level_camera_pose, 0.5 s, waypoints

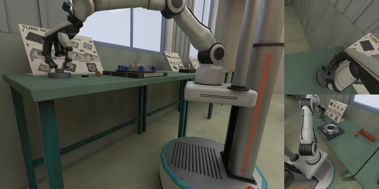R -384 5 636, 1 100 0, -99 1 11, 44, tips 22 34 177, 33 98 178, 9 100 178, -14 57 94, -30 56 85. Base. Camera 888, 1 21 98, 100 -3 0
R404501409501600500401501511044t500500500i500500500m500500500r500500500l500500500 B500500500

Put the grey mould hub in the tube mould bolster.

R403506409500600500400500510024t500509500i500486500m500490500r500500499l501500499
